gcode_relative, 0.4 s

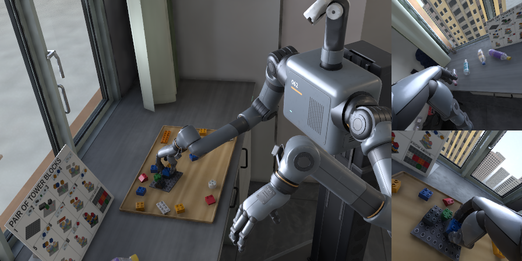R 493 -415 51, 5 0 -100, 63 -78 3, 25, tips 17 25 123, 25 67 125, 6 67 124, -14 42 57. L 509 327 424, 0 0 -100, -100 0 0, 96, tips 17 13 122, 29 -106 123, 6 -107 125, -18 -107 121. Base. Camera 899 954 1240, -31 -76 -58, -91 42 -7

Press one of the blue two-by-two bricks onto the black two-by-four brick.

T1 G91 G1 X1.0 Y0.3 Z9.9 A0.0 B0.0 C0.0 S27.4
T1 M100 (thumb) -5.5 -34.8 12.9
T1 M100 (index) 1.0 19.2 5.9
T1 M100 (middle) 0.0 18.1 6.9
